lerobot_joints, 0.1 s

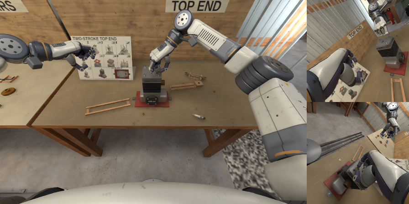R joints 89 20 -74 64 117 -87 -64, 586 -26 235, -1 2 -100, -34 94 2, 2, tips 18 34 106, 18 58 108, 6 44 64, -10 42 58, -21 41 52. L joints 96 77 -89 104 123 -35 -33, 581 279 292, 35 -36 -87, -61 62 -50, 20, tips 17 -22 106, 17 -71 108, 6 -43 74, -10 -40 66, -21 -39 59. Torso joints 699. Base. Head 0 50. Camera 126 0 566, 64 0 -77, 0 -100 0
{"right_j1.pos": 88.6, "right_j2.pos": 19.9, "right_j3.pos": -74.1, "right_j4.pos": 64.2, "right_j5.pos": 116.7, "right_j6.pos": -86.7, "right_j7.pos": -63.8, "right_grip.pos": 2, "right_thumb_x.pos": 17.7, "right_thumb_y.pos": 33.9, "right_thumb_z.pos": 106.1, "right_index_x.pos": 18.4, "right_index_y.pos": 57.7, "right_index_z.pos": 107.8, "right_middle_x.pos": 6.2, "right_middle_y.pos": 44.2, "right_middle_z.pos": 64.1, "right_ring_x.pos": -10.4, "right_ring_y.pos": 41.6, "right_ring_z.pos": 58.1, "right_little_x.pos": -21.5, "right_little_y.pos": 41.0, "right_little_z.pos": 52.3, "left_j1.pos": 96.1, "left_j2.pos": 76.6, "left_j3.pos": -88.6, "left_j4.pos": 103.6, "left_j5.pos": 123.4, "left_j6.pos": -34.6, "left_j7.pos": -33.0, "left_grip.pos": 21, "left_thumb_x.pos": 16.7, "left_thumb_y.pos": -22.4, "left_thumb_z.pos": 106.3, "left_index_x.pos": 16.7, "left_index_y.pos": -71.3, "left_index_z.pos": 107.7, "left_middle_x.pos": 6.3, "left_middle_y.pos": -43.1, "left_middle_z.pos": 73.8, "left_ring_x.pos": -9.9, "left_ring_y.pos": -39.8, "left_ring_z.pos": 66.2, "left_little_x.pos": -21.0, "left_little_y.pos": -39.4, "left_little_z.pos": 59.3, "t1.pos": 698.9, "forward.pos": 0.0, "left.pos": 0.0, "turn_left.pos": 0.0, "pan.pos": 0.0, "tilt.pos": 50.4}

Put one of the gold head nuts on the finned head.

{"right_j1.pos": 88.3, "right_j2.pos": 19.8, "right_j3.pos": -74.2, "right_j4.pos": 64.1, "right_j5.pos": 116.5, "right_j6.pos": -86.6, "right_j7.pos": -64.0, "right_grip.pos": 0, "right_thumb_x.pos": 17.9, "right_thumb_y.pos": 36.2, "right_thumb_z.pos": 104.7, "right_index_x.pos": 19.1, "right_index_y.pos": 54.8, "right_index_z.pos": 106.0, "right_middle_x.pos": 6.2, "right_middle_y.pos": 44.2, "right_middle_z.pos": 64.0, "right_ring_x.pos": -10.1, "right_ring_y.pos": 41.5, "right_ring_z.pos": 58.3, "right_little_x.pos": -20.9, "right_little_y.pos": 40.6, "right_little_z.pos": 52.5, "left_j1.pos": 96.1, "left_j2.pos": 76.6, "left_j3.pos": -88.6, "left_j4.pos": 103.6, "left_j5.pos": 123.4, "left_j6.pos": -34.6, "left_j7.pos": -33.0, "left_grip.pos": 21, "left_thumb_x.pos": 17.2, "left_thumb_y.pos": -21.7, "left_thumb_z.pos": 106.6, "left_index_x.pos": 16.1, "left_index_y.pos": -72.1, "left_index_z.pos": 107.5, "left_middle_x.pos": 6.3, "left_middle_y.pos": -43.2, "left_middle_z.pos": 73.9, "left_ring_x.pos": -9.9, "left_ring_y.pos": -39.8, "left_ring_z.pos": 66.2, "left_little_x.pos": -20.8, "left_little_y.pos": -39.4, "left_little_z.pos": 58.8, "t1.pos": 698.9, "forward.pos": 0.0, "left.pos": 0.0, "turn_left.pos": 0.0, "pan.pos": -0.1, "tilt.pos": 50.4}
